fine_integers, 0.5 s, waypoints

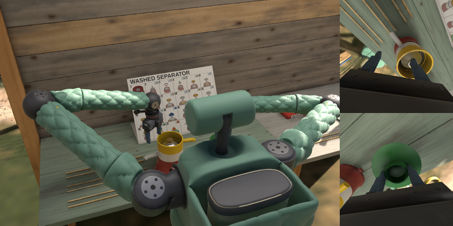R 571 -290 148, 1 0 -100, -30 -95 0, 57. L 592 91 237, 1 -1 -100, 61 -79 1, 79. Base. Camera -657 407 1199, 80 -26 -54, -32 -95 -2
57055,-29019,14786,-31017,4753,-78,5652,59213,9071,23709,29651,10066,47,7904,0,0,0

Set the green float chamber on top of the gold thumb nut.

58319,-18986,22402,-31004,4757,-96,4668,54735,20823,23429,29682,10084,25,7947,-5,10,2
